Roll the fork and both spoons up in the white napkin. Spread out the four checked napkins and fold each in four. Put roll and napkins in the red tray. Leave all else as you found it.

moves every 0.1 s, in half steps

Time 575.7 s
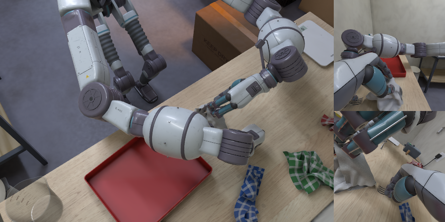C561 R561733343501600499579500561000t516556651i530554652m504565654e445702370 L537707374444581516554522581022t521463653i530421654m506421654e596712489

L496510504494500495500
L496512504494502495500
L496510504494502495500
L494512501497500494500
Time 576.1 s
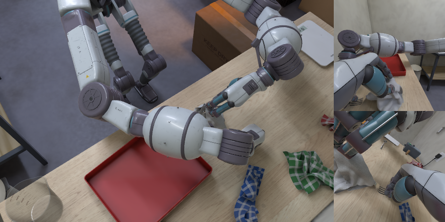C561 R561733343501600499579500561000t516556651i530555652m504565655e445702370 L536709375447584513555523580022t521463653i530421654m506421654e596713491

R500520496 L496512504497500494500
L496512504494500495500
R500520498 L496512504494500495500
L496512504495500493500e507498513
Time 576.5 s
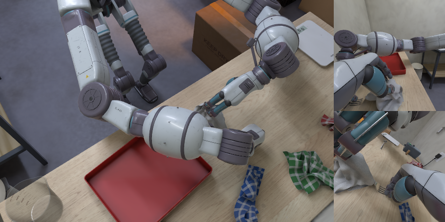C561 R561733343500600499579500561000t516557651i530555652m504565655e445702370 L534711376450586510556523579022t521463653i530421654m506421654e597714492

L496512504495500493500e507496513
L498514504494500495500
L498514502494500495500
L498514502494500495500m500501500
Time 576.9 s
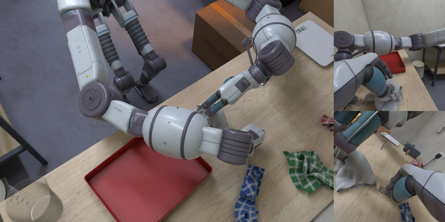C561 R561733343500600499579500561000t516556651i530555652m504565655e445702370 L533713377454589507558524578022t521463653i530421654m506420654e598713494

L498514502494500495500
L498514504496498496500
L496514502496498496500
L496514502496500496500
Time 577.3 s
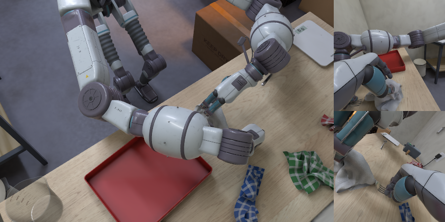C561 R561733343501600499579500561000t516557651i530555652m504565655e445702370 L532715378458591503558524578022t521463653i530421654m506421654e599714496

L498516502494500495500
L498516502494500495500
R500522496 L498516502496500496500
R500520496 L496516502496500496500
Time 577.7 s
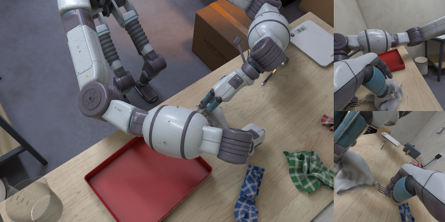C561 R561733343501600499579500561000t516558651i530555652m504565655e445702370 L532717379462592499559525576022t521463653i530421654m506421655e599715498

L498516500496500496500
L498516500498500496500m501500500
Rt509528487 L498510500498500498500
L498506500498500498500m500499500
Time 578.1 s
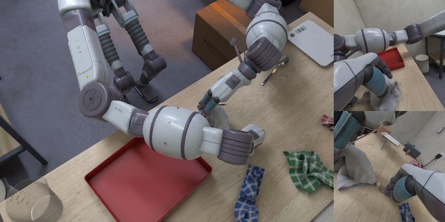C561 R561733343501600499579500561000t516557651i530555652m504565655e445702370 L531719379465594497560525576022t521463653i530421654m507421655e599716500

R500518496t506503500i499504501m502496499 Lm499500500
Rt506502500i499505501m502497499
Ri499504501
Rt507510497i499499499m501494497
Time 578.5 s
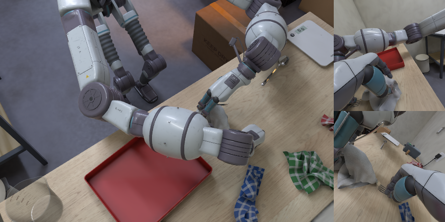C561 R561733343501600499579500561000t516555652i530557652m505566655e445702370 L531720379465594496560525576022t521463653i530421654m506421655e600716500

Rt508515495i499495498m501492497
Rt508516494m501492496
hold
Rt508513496i500497499m501493497
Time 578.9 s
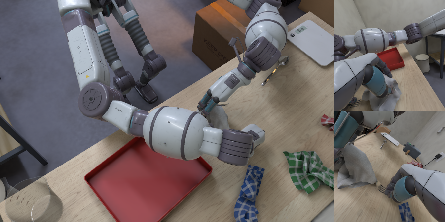C561 R561733343501600499579500561000t515556651i529557652m505566655e445702370 L531720379465594496560525576022t521463653i530421654m506421655e600716500

Rt508514495i500496498
Rt508513496
Rt507512496i500497499
Rt507514495i500496498
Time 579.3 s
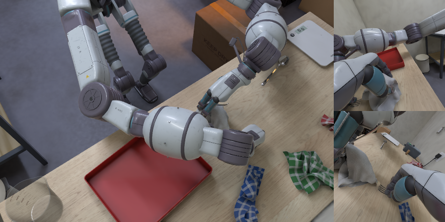C561 R561733343501600499579500561000t516556651i530557652m505566655e445702370 L531720379465594496560525576022t521463653i530421654m506421655e600716500

Rt507513496
Rt507512496i499498499
Rt507513495i499496498
Ri499497499
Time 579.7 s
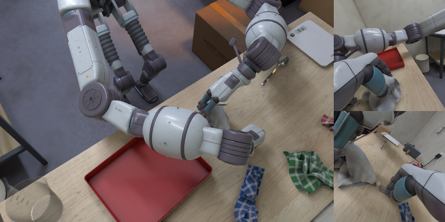C561 R561733343501600499579500561000t516556652i530557652m505566655e445702370 L531720379465594496560525576022t521463653i530421654m506421655e600716500

hold
Rt508515494i499495497m501492496
Rt507514495i500496498
Rt508517494i500494497m501491496
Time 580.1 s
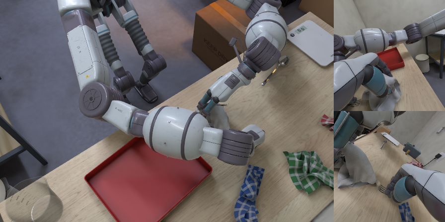C561 R562733343501600499579500561000t516556651i530557652m505566655e445702370 L531720379465594496560525576022t521463653i530421654m506421655e599716500

Rt509522490i499491495m501489495
Rt508520492i499492497m501490496
hold
Ri500492496
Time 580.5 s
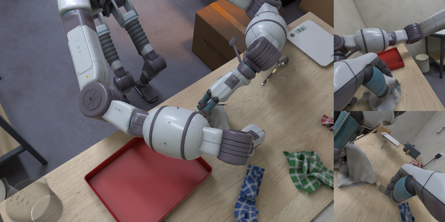C561 R561733343501600499579500561000t516557651i530556652m505566655e445702370 L531720379465594496560525576022t521464653i530421654m506421655e599716500

Rt507513495i499497498m501492496
hold
Rt508518493i499494497m501491496
Rt509522490i499491495m501489495
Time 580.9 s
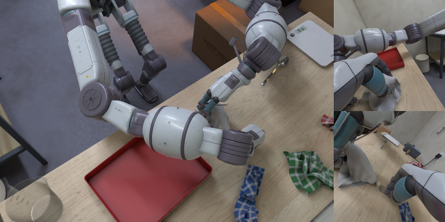C561 R561733343501600499579500561000t515557651i530556651m505566655e445702370 L531720379465594496560525576022t521464653i530421654m506421655e599716500

hold
Rt509523490i499490495
R500518498t510527488i500488494m502488494
hold
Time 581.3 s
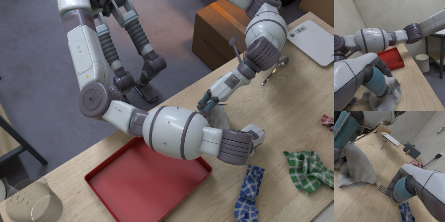C561 R561733343501600499579500561000t514557651i527556651m504566654e445702370 L531720379465594496560525576022t521464653i530421654m506421655e599716500

Rt510524490i501490495m502488495 L502504498
Rt510522490m502489495
Rt510521491i501491496
hold
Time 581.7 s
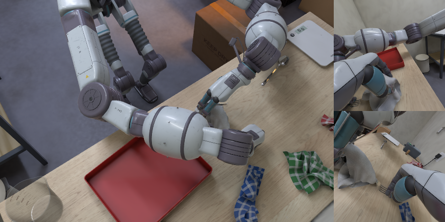C561 R561733343501600499579500561000t514557651i528556651m505566655e445702370 L531720380465594496560525576022t521464653i530421654m506421655e600716500

Rt510524490i501490495m502488495
Rt508523490i498492496
Rt508527487i496490495m501487494
Ri496490495
